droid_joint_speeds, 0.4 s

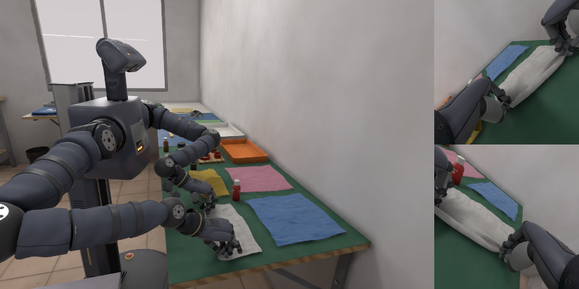R joints 13 85 -36 129 40 -31 43, 454 -290 21, 20 12 -97, 91 35 23, 0, tips 16 33 122, 21 45 124, 4 42 123, -12 47 122, -27 84 110. L joints 73 -7 -101 111 28 -115 116, 389 -111 20, 22 3 -97, -97 -10 -22, 0, tips 11 -45 120, 22 -49 125, 5 -58 122, -13 -47 121, -28 -57 108. Torso joints 603. Base. Camera 449 -821 522, -4 94 -33, 100 5 3

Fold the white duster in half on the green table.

[0.01, -0.01, 0.00, 0.02, 0.00, -0.06, 0.01, 1.00, -0.013, -0.073, 0.047, 0.009, 0.085, 0.036, -0.002, 0.051, 0.018, 0.000, 0.025, 0.000, -0.001, -0.053, 0.001, 0.00, 0.00, 0.02, 0.00, 0.02, 0.00, -0.01, 1.00, -0.013, 0.094, 0.052, 0.008, -0.089, 0.037, -0.001, -0.015, 0.010, 0.000, -0.019, 0.001, -0.001, -0.013, 0.003, 0.000, 0.000, 0.000, 0.000]
